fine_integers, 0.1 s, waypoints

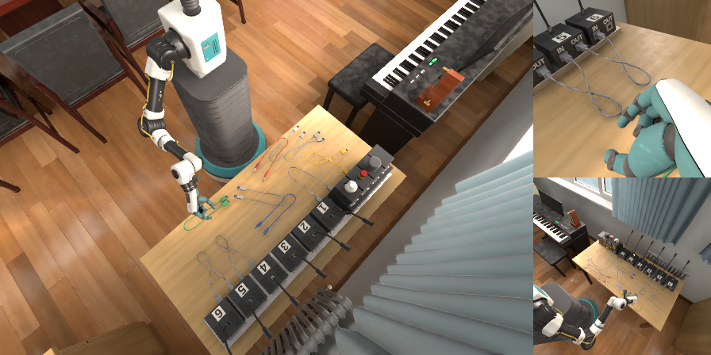R 535 -451 96, 62 34 -71, 43 -90 -6, 17, tips 15 25 124, 15 69 125, 6 43 74, -10 40 66, -21 39 60. Base. Camera 882 -443 1199, -25 24 -94, 69 72 0
53470,-45123,9620,-26604,-5639,-10719,1651,1473,2463,12427,1546,6899,12516,640,4330,7414,-964,4017,6610,-2142,3874,5952,0,0,0

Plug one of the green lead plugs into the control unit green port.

52700,-44503,9572,-24914,-9070,-9988,1609,1476,2516,12454,1533,6949,12509,636,4342,7436,-967,4024,6618,-2123,3871,5959,-28,12,0
